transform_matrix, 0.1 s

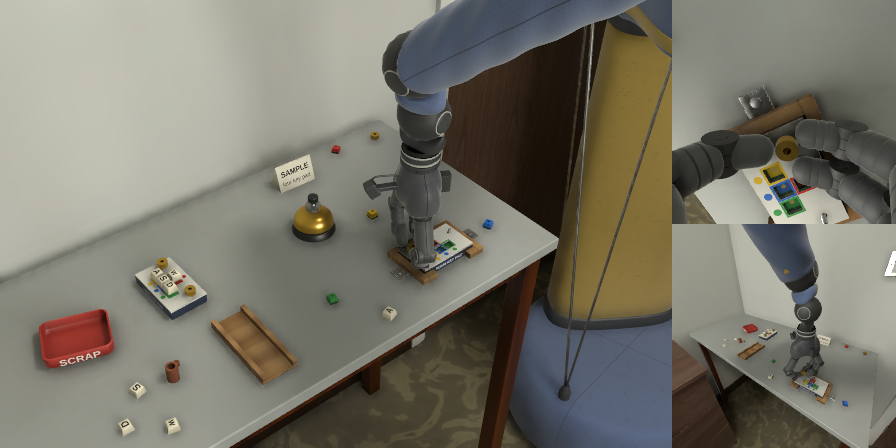R 298 -612 24, -1 0 -100, -100 -8 1, 14, tips 0 -19 159, 15 17 159, -15 17 160. Camera 1293 -825 919, -77 7 -64, 9 100 0
matrix: 0.077 -0.997 -0.012 0.298 -0.997 -0.077 0.001 -0.612 -0.002 0.012 -1.000 0.024; gripper: 0.014; thumb: 0.000 -0.019 0.159; index: 0.015 0.017 0.159; middle: -0.015 0.017 0.160

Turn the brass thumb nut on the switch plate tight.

matrix: 0.482 -0.876 -0.003 0.298 -0.876 -0.482 0.002 -0.611 -0.003 0.002 -1.000 0.024; thumb: 0.000 -0.019 0.158; index: 0.015 0.017 0.160
